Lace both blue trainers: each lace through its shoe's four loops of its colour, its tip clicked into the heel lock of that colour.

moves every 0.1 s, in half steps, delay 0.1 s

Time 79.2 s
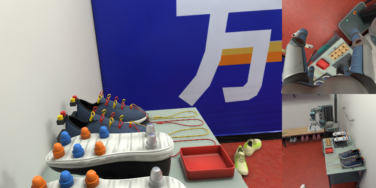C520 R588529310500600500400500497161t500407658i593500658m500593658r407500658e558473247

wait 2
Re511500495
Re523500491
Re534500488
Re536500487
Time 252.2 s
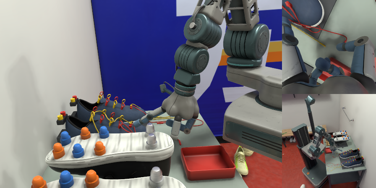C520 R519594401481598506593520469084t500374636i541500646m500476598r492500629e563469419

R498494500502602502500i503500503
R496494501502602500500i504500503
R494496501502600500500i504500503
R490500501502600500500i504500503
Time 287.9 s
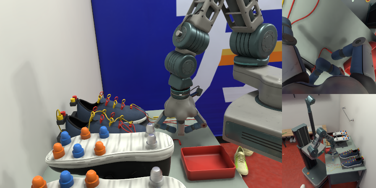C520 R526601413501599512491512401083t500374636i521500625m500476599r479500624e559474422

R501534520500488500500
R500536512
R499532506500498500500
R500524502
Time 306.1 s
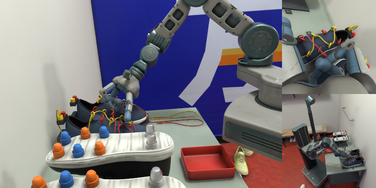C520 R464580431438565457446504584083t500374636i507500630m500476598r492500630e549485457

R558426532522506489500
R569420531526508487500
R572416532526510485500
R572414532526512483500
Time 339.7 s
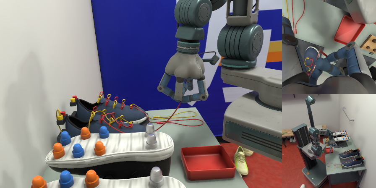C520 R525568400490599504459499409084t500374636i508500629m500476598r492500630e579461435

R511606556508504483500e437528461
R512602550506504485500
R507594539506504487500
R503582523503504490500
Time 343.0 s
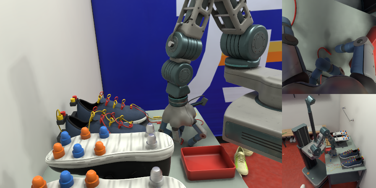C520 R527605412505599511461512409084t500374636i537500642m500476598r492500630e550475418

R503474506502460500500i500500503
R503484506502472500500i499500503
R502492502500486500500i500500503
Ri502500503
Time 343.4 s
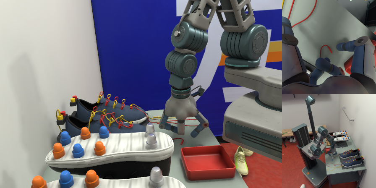C520 R527600413502599512487512402084t500374636i541500646m500476598r492500630e555471421

Ri503500503
R500500500500500500500i503500503
Ri504500503
Rt500517514i487500490m500510510r490500496
Rt500559531i477500478m500535524
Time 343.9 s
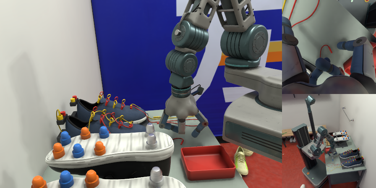C520 R527599414501599512489512401084t500374636i545500650m500476598r492500630e556470421

Rt500599527i479500479m500538523
Rt500602508m500530516r495500497
Rt500563495m500514504r496500499
Rt500527493i497500495m500506501r497500499
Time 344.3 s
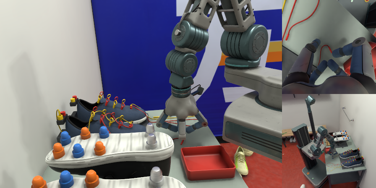C520 R527599414501599512489512401025t500467668i524500630m500511622r482500625e556470421

Rt500513494m500506501
hold
Rm500504501
Rt500492501i500500499m500495502
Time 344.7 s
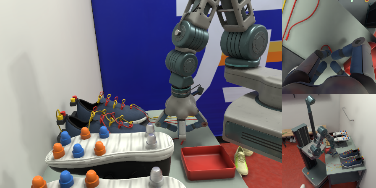C520 R527599414501599512489512401002t500498658i521500625m500519624r479500624e556470421

Rt500492501m500495502
Rt500491500m500495502
Rt500474508m500495502
Rt500473508m500495501
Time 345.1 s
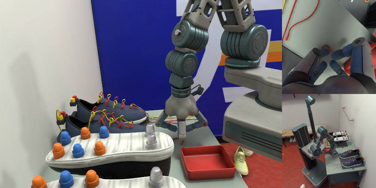C520 R527599414501599512489512401005t500491658i521500625m500515626r479500624e556470421

Rt500473507m500495501
Rt500472503m500494500
Rt500472501m500494499
Rt500472499m500494498
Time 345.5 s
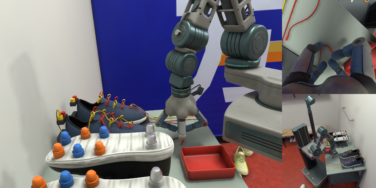C520 R527599414501599512489512401033t500457668i521500624m500510627r479500624e556470421

Rt500472496m500493496
Rt500476495m500493496
Rt500483495m500493496
Rt500489496m500493495
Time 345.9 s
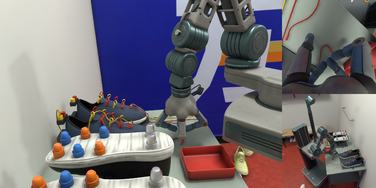C520 R527599414501599512489512401062t500421665i521500624m500502624r479500624e556470421

Rt500492496m500494500
Rt500492496m500494495
Rt500488494m500494494
Rt500483491m500494492
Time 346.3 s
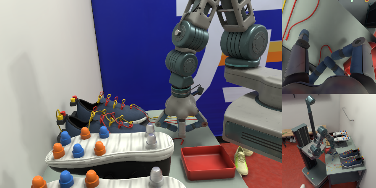C520 R527599414501599512489512401067t500409660i521500624m500494621r479500624e556470421

Rt500483490m500494493
Rt500486491m500494494
Rt500488491m500495494
Rt500489491m500495494
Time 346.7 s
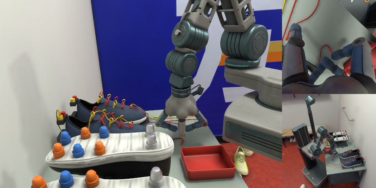C520 R527599414501599512489512401079t500389649i521500624m500487612r479500624e556470421

Rt500491492m500495494
Rt500492492m500495494
Rt500495495m500495494
Rm500495493
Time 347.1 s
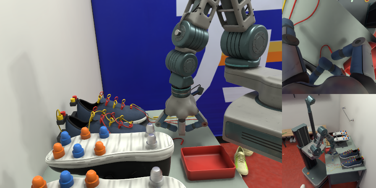C520 R527599414501599512489512401086t500377638i521500624m500481605r479500624e556470421

hold
R500502500500502500500
R501504504500510500500
R505510509500520500500
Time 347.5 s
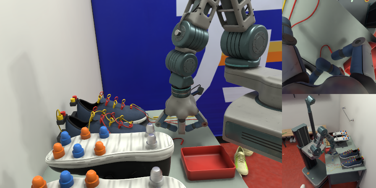C520 R527599414502599512489512401084t500374636i521500624m500477599r479500624e556470421

R510520515500534500500
R514528518500542500500
R510534515500534500500
R507536511500522500500e482524498
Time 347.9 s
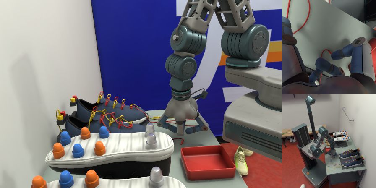C520 R529603416504599511467512406084t500374636i521500624m500476598r479500624e553473421

R503532504500510500500e481526493
R502524500
R500516498
R500510500500500500500
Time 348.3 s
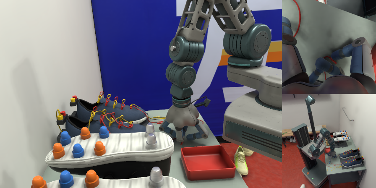C520 R530610418505599511457512410084t500374636i521500624m500476598r479500624e548477420

hold
hold
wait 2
R500500500i495500502r505500502
hold
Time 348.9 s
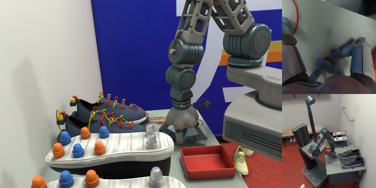C520 R530611418505599511457512410084t500374636i521500624m500476598r479500624e547478419

Ri495500502r505500502
Ri495500502r505500502
Ri495500502r505500502
Ri495500501r505500501
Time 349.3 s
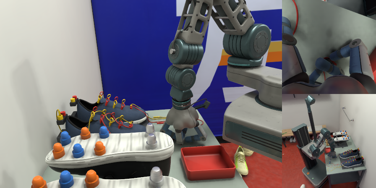C520 R530611418505599511457512410084t500374636i515500627m500476598r485500627e547478419

Ri495500501r505500501
Ri495500501r505500501
Ri495500501r505500501
Ri495500501r505500501
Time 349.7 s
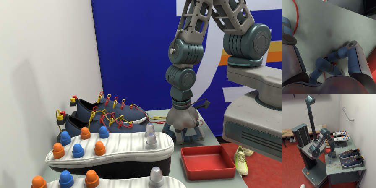C520 R530611418505599511457512410084t500374636i509500627m500476598r491500627e548478419

Ri494500500r506500500
hold
R500504500500502500500
R500498500500508498500
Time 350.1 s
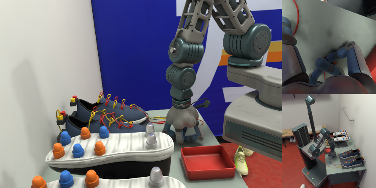C520 R530611417505599511457512410084t500374636i507500630m500476598r493500630e548478420

R500488500498518498500i494500497
R492470499496536497500r506500496
R480452495496550497500
R455442486495558495500
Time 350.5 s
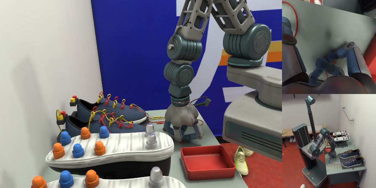C520 R530607417508599509445512417084t500374636i507500632m500476598r493500632e550476422

R430436479495560495500
R413434474492560497500
R407432472492562497500
R403432471492562499500
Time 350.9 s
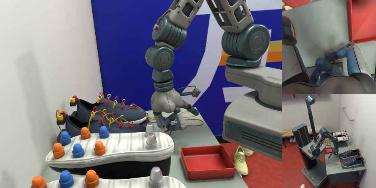C520 R517594413512599500415511448084t500374636i507500632m500476598r493500632e550472427

R401434471492562499500
R401438473492562501500
R400442475492562501500
R400444477494560503500
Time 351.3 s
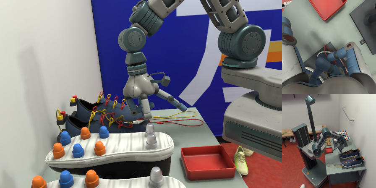C520 R496580406511599489401510490084t500374636i507500632m500476598r493500632e545472429

R402448479494560503500
R411462484493562505500
R424480494493560505500
R448506511495550505500
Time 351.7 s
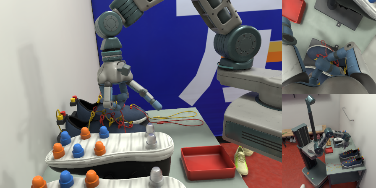C520 R476569402502598482407509535084t500374636i507500632m500476598r493500632e537474427

R468528526495538505500
R485536536497524504500
R493532541e497516522
R493524541500502502500
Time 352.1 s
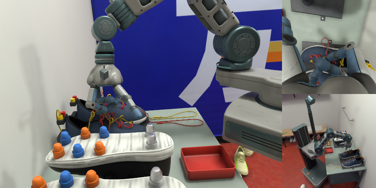C520 R467573406494598479420508560084t500374636i507500632m500476598r493500632e533476429

R489514539
R488506529
R491504519
hold
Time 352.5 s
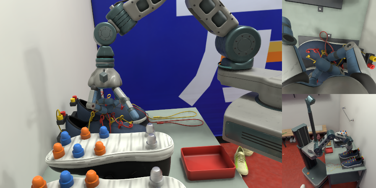C520 R465577414493598479421507561084t500374636i507500632m500476598r493500632e532479433

hold
hold
hold
hold
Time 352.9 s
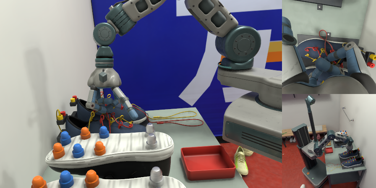C520 R465577415493598479421507561084t500374636i507500632m500476598r493500632e531479434

hold
hold
R494500503500504500500
R489498509502506502500i496500497r504500497
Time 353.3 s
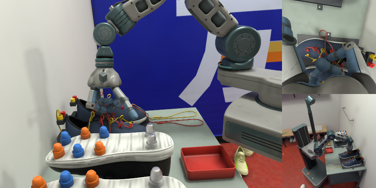C520 R464577415493598479421507561084t500374636i507500632m500476598r493500632e532479434

R484498512501506504500
R482500514
R482500514500502502500
R485500510500502502500
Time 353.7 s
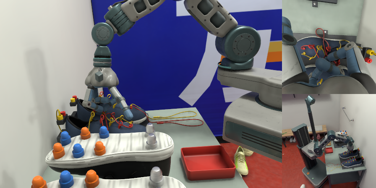C520 R461577417490598480423505564084t500374636i507500632m500476598r493500632e530480434

R489498509501508504500
R489496509503516508500
R489496507508526515500
R491498505512532520500
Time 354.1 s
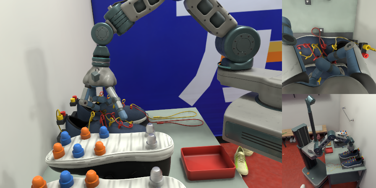C520 R458577419484597483429501570084t500374636i507500632m500476598r493500632e531480434

R491498507515524520500
R491500509518514518500
R493504507515506512500
R496508501511502508500
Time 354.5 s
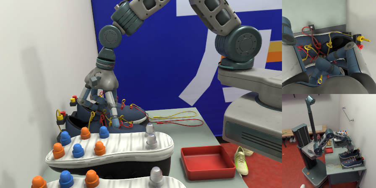C520 R456577421470595496441484579084t500374636i507500632m500476598r493500632e536476430

R496510499507502505500
R498510500506502503500
Ri498500498r502500498
hold
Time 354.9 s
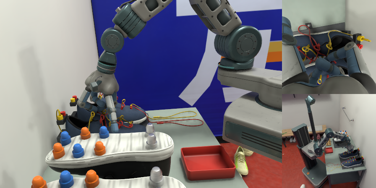C520 R455578421466594502443478579084t500374636i507500632m500476598r493500632e536476427

hold
Ri500500501r496500503
Ri500500501r498500500
Rr496500503
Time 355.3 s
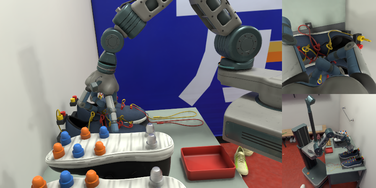C520 R455578421467594502443478579084t500374636i507500632m500476598r492500632e536476427

Rr496500503
hold
Rr496500503
Ri500500499
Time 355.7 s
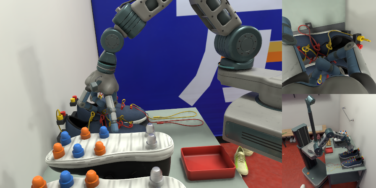C520 R455578421467594502443478579084t500374636i507500633m500476598r491500633e536476427

Rr496500503
hold
hold
R500502500r489500507
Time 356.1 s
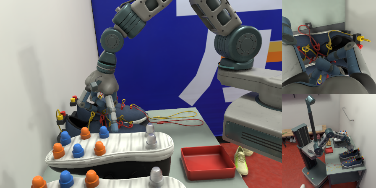C520 R455578421467594502443478579084t500374636i508500632m500476598r490500633e536476427

R500500498
R501498496r489500507
R503494496r489500507
R506486497498500500500r489500507
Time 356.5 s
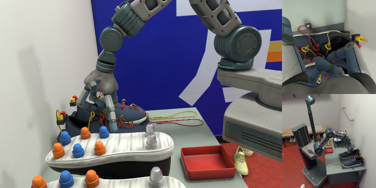C520 R454577421467594502443478579084t500374636i508500632m500476598r484500637e536476427

R512474500496500499500r488500506
R517460508492498497500r488500506
R514450516489496494500r488500505
R505452525485496492500r487500505
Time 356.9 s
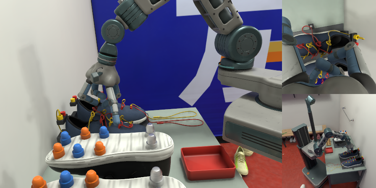C520 R457571421468595498442482579084t500374636i508500632m500476598r470500645e539473429

R498462530483494490500r487500504
R492476527487496490500r489500503
R491488519491498495500r493500503
R493496507496498497500r496500503
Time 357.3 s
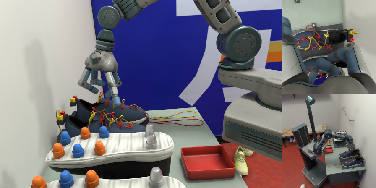C520 R456564427475596488439494579084t500374636i507500632m500476598r456500649e540473435

Rr497500503
R500500500r497500503
Rr496500502
Rt500517514i510500495m500510510r513500491
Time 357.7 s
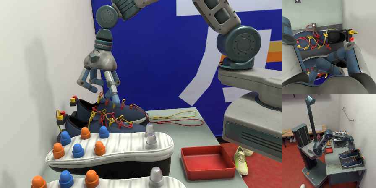C520 R456563427475596487438495578084t500374636i508500632m500476598r452500653e539474436

Rt500559531i513500493m500535524r527500472
Rt500599527m500538523r525500473
Rt500603507m500530516
Rt500567494m500515504r505500492
